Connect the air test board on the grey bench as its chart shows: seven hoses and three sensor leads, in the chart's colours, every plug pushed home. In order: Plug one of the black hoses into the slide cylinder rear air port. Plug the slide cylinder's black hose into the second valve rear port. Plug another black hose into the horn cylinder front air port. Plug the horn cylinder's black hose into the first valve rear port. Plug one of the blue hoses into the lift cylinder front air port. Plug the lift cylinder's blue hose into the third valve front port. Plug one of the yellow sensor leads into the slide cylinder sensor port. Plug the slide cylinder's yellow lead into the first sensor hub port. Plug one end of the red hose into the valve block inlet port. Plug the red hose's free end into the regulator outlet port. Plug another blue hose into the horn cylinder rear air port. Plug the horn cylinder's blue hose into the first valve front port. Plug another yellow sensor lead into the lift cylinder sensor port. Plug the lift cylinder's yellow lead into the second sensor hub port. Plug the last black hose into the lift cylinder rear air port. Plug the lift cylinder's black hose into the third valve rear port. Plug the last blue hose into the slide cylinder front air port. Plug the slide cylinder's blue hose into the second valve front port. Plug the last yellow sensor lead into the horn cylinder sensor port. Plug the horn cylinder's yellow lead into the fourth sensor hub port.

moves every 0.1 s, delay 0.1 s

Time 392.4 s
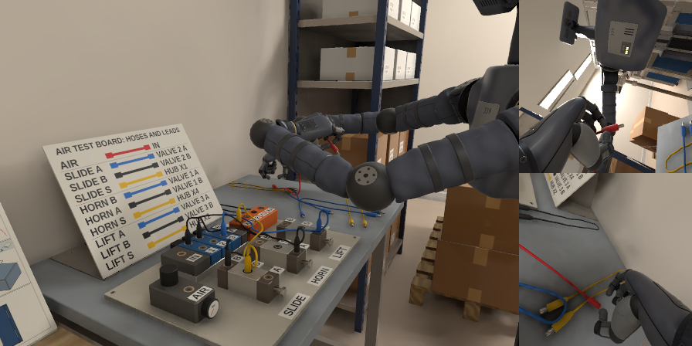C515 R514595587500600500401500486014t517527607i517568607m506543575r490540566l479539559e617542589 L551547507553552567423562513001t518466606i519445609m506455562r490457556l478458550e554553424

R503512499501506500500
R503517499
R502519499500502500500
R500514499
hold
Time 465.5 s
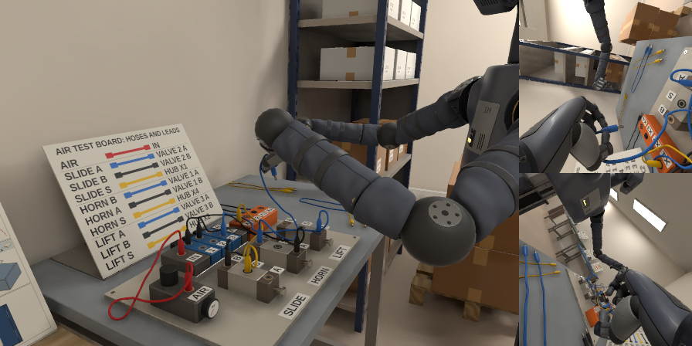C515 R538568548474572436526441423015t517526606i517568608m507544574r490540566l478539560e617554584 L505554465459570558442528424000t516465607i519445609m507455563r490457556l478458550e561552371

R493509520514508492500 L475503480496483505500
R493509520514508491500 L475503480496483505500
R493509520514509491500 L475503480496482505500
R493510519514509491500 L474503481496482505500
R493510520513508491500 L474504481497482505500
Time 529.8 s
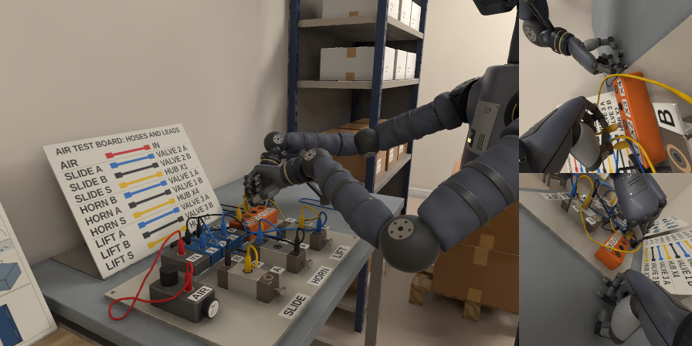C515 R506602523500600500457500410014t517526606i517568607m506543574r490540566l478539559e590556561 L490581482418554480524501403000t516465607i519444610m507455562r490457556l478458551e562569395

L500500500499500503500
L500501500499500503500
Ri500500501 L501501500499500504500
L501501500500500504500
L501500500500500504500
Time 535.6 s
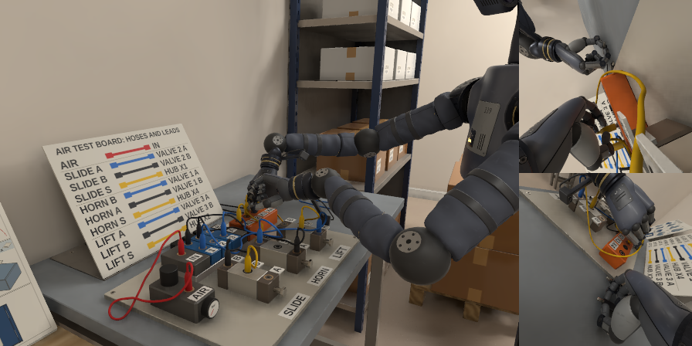C515 R507604524500600500461500408000t517536605i519556608m506545562r490542556l478542551e590556560 L491584482409535478524501403005t517468606i518439608m507458571r490459562l478461557e567574394

Lt500500499m500499502r500501501l500500501
L499500500500500499500t500499499i500501500
L499500500501500497500m500499500
L499499500501499494500
L499499500501499493500
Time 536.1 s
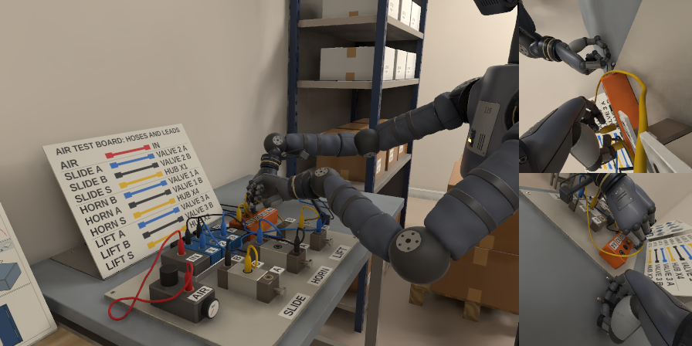C515 R507604524500600500461500408000t517536605i519556608m506545562r490542556l478542551e590556560 L491584482410537478524501403010t517471606i517435608m506456575r490460566l478461559e566573394

L498499500502500493500
L498500500502500493500
L499499500502500493500
L499499500502500493500
L498500499501500492500
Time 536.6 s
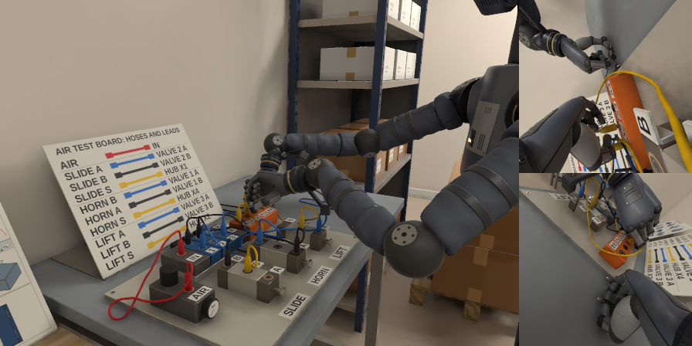C515 R507604524500600500461500408000t517536605i519556608m506545562r490542556l478542551e590556560 L491584482416549479524501403010t517471606i517435608m506456575r490460566l478461559e564571395

L498500499501500492500
L498499500502500493500
L499500500502500493500m500501500
L499500500502500494500
L499499500501499496500
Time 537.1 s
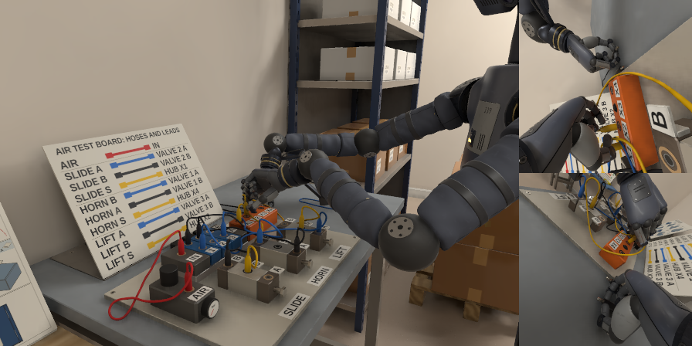C515 R507604524500600500461500408000t517536605i519556608m506545562r490542556l478542551e590556560 L490584481423561481524500403010t517471606i517435608m506456575r490460566l478461559e562568395

hold
hold
Lm499500499
hold
Rt503518491i505481485r500501499 Lm500499499
L499501500m500499500
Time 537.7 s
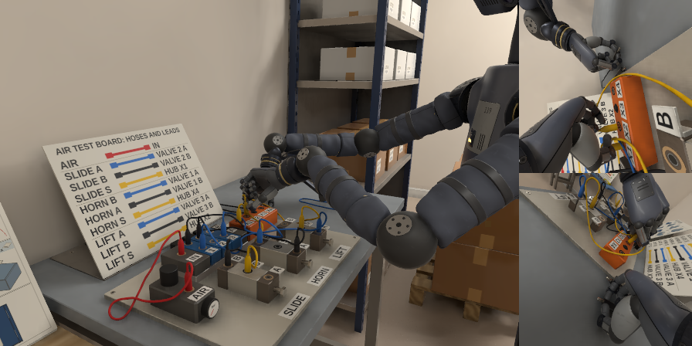C515 R507604524500600500461500408000t517536605i519556608m506545562r490542556l478542551e590556560 L490584481426564481525500403010t517471606i517435608m505457574r490460566l478461559e561567395

hold
L499501501
hold
Lm501500501
hold
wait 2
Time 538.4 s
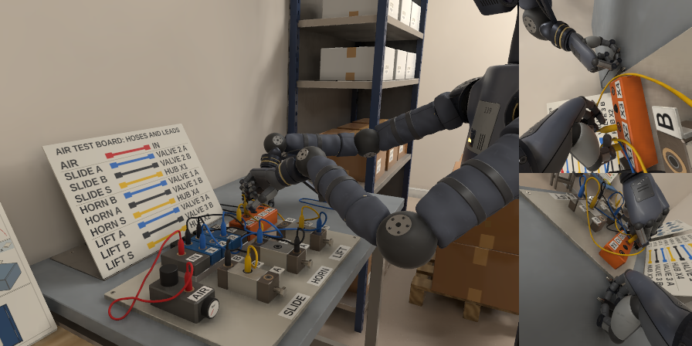C515 R507604524500600500461500408000t518535606i519556608m506545562r490543556l478542550e590556560 L490584482426564481525500403010t517471606i517435608m507456574r490460566l478461559e561567396

hold
hold
hold
hold
Lm499500500
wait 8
Rt502518491i505481484 Lm501500501
hold
hold
hold
hold
hold
hold
Lm499499500
hold
hold
hold
hold
hold
hold
Lm500500499
hold
hold
Lm500501500
hold
Lm500501501
hold
hold
L498500500m500499500
L496501500t500496500i500504500
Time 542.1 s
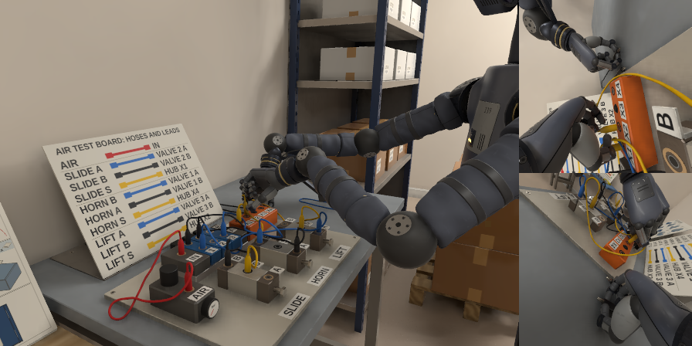C515 R506604524500600500461500408000t518535606i519556607m506545562r490543556l478542550e590556560 L490584482426564481525500403010t517471606i518435608m506457574r490460566l478461559e561567396

Lt500495500
L499500500i500505500
Li501505500
Li501505500
Lt500499500i501505500
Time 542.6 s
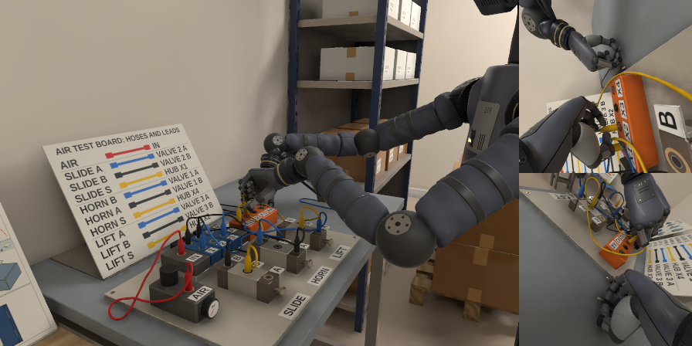C515 R506604524500600500461500408000t518535606i519556607m506545562r490543556l478542550e590556560 L489584482426564481525500403003t517466607i518440608m506457574r490460566l478461559e561567396

R500501500 Lt500499498i500504498
Lt501491495i501510494m500500498r500499498l501499498
Lt502485492i503515491m500500497r500500497
Lt502485492m500500497l501499497
Lt502484492i503515491m500500497r500500497
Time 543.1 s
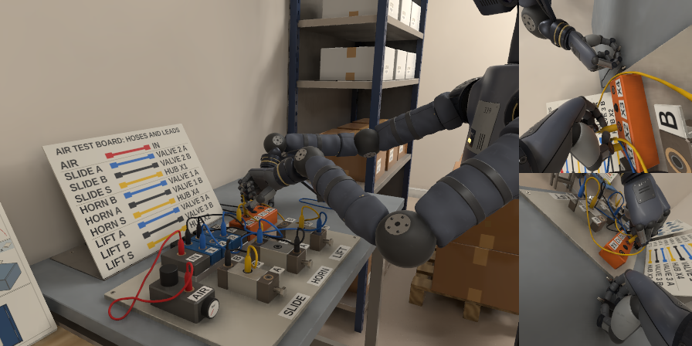C515 R506604524500600500461500408000t518535606i519556607m506545562r490543556l478542550e590556560 L489584482426564481525500403000t517465606i519443607m506457572r490460564l479460558e561567396

Rt502517492i505480483 Lt502486493i503513492m500500497r500500497l500500498
Lt502484491i503515490m500500497l500500498
Lt501487493i502512493m500500497r500500497l500500498
Lm500500497l500499498
Lt501489494i501511493m500500497r500499497l500499498
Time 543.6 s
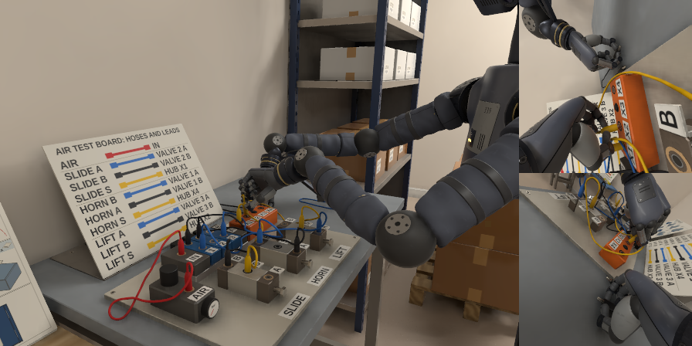C515 R506604524500600500461500408000t518535606i519555607m506545562r490543556l478542550e590556560 L489584482426564481525500403000t518465606i520444608m506456568r490460560l479460555e561567396

Li498511493m500500497r500499497l500499498
Lt502488493i498512492m500500497l500499498
Lt502487493i499513492m500499498r500499498l500499498
Lm500499498
Lt502486493i503513492r500498499
